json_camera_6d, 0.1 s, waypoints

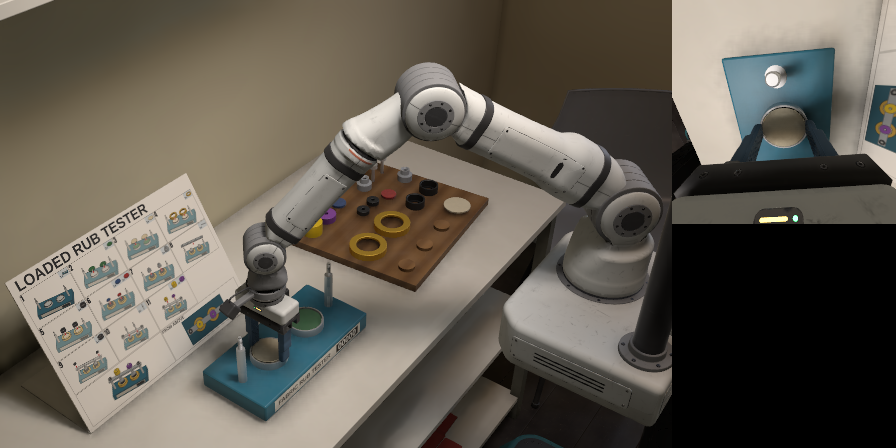R -122 222 1632, -1 81 59, -81 -35 47, 61. Base. Camera 1203, 1 -81 -58
{"arm": {"position": [-0.122, 0.222, 1.632], "rotation": [-0.591, 0.468, -0.657, -0.806, -0.354, 0.473], "gripper": 0.061}, "base": [0.000, 0.000, 0.000]}

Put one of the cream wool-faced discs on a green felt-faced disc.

{"arm": {"position": [-0.123, 0.222, 1.632], "rotation": [-0.592, 0.468, -0.656, -0.806, -0.352, 0.477], "gripper": 0.071}, "base": [0.001, 0.000, 0.000]}
